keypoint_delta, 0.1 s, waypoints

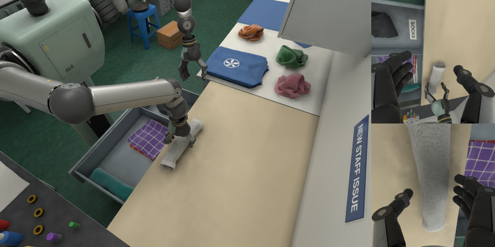R -53 764 459, 1 100 2, -87 0 49, 78, tips 0 -49 145, 23 47 147, 0 47 147, -23 47 146. L 15 640 743, 13 95 -30, 87 -25 -43, 79, tips 0 49 145, 23 -47 147, 0 -47 147, -23 -48 147. Base. Camera 1592, -4 81 59, 100 4 0

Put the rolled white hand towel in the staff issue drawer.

R500507500504500498496500502t500499500i500499500m500500500r500501500 L501500500503499497495501501t500500500i500499500m500500500r500500500 B500500500
